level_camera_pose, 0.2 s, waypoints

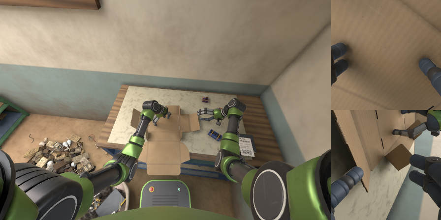R 247 765 464, -89 43 16, -43 -90 7, 59, tips 0 -38 146, 12 38 146, -12 38 146. L -24 831 467, 0 100 1, 89 0 46, 92, tips 0 52 145, 12 -56 146, -12 -57 146. Base. Head 0 56. Camera 1718, 0 83 56, 100 0 0
R562691366411543516457410507059t500500500i500500500m500500500 L494708367500600501589500546092t500500500i500500500m500500500 B500500500 E500500

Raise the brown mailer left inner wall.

R562701366411544516457410508060t500499499i500499500 L494711366500600501588499547090t500502500i500503501m500503501 E501500
